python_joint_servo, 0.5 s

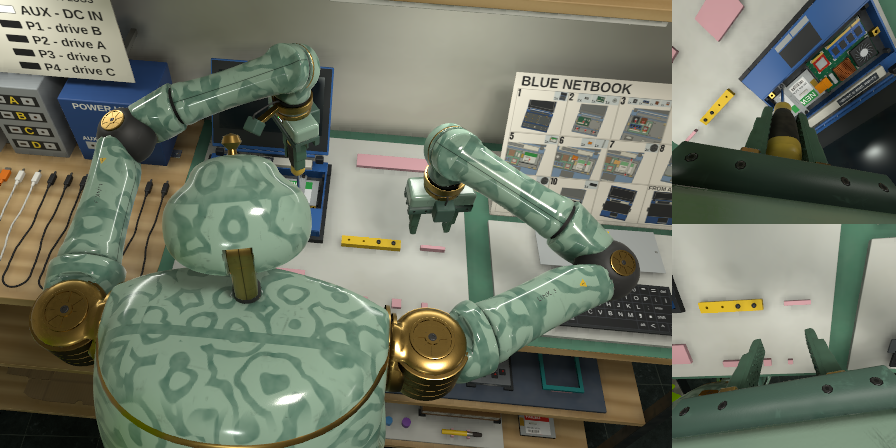R joints 105 65 -71 129 147 -129 102, 419 -269 971, 6 2 -100, 17 -98 -1, 52. L joints 113 7 -77 79 146 -134 -113, 521 -7 1015, 0 0 -100, 83 56 0, 29. Torso joints 209. Base. Camera -246 -124 1842, 60 3 -80, 8 -100 3
right.servo_j([1.829, 1.128, -1.236, 2.243, 2.558, -2.254, 1.773])
right.gripper.move(0.052)
left.servo_j([1.978, 0.124, -1.337, 1.387, 2.543, -2.332, -1.966])
left.gripper.move(0.029)
torso.move(0.209)
base.move(0.000, 0.000, 0.000)

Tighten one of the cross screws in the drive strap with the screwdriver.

right.servo_j([1.828, 1.127, -1.236, 2.243, 2.556, -2.253, 1.772])
left.servo_j([2.148, 0.152, -1.568, 1.409, 2.570, -2.049, -1.210])
left.gripper.move(0.000)
